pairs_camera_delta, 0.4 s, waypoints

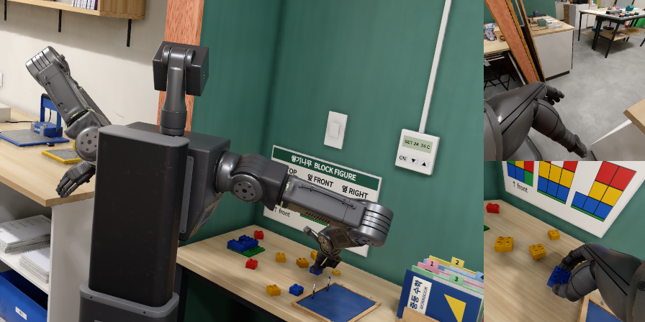R 241 339 1833, -41 80 44, 59 -14 80, 26, tips 12 20 104, 19 58 105, 5 58 105, -8 34 51, -18 33 46. L -532 77 1822, -36 62 70, 73 -28 62, 81, tips 13 10 103, 18 -89 104, 3 -89 105, -11 -90 102, -24 -88 86. Base. Camera 790, 12 -96 -25

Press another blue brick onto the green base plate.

R: position x=-72 y=-43 z=+46 rotation rx=-0.2 ry=+0.4 rz=+0.1 grip=-15 thumb thumb_x=+3 thumb_y=+28 thumb_z=-11 index index_x=-2 index_y=-16 index_z=-5 middle middle_x=-1 middle_y=-14 middle_z=-5 ring ring_x=+0 ring_y=+1 ring_z=-3 little little_x=+0 little_y=+1 little_z=-2 | L: position x=+0 y=+0 z=+0 rotation rx=-0.1 ry=+0.0 rz=-0.1 | base forward=+0 left=+0 turn_left=+0.0
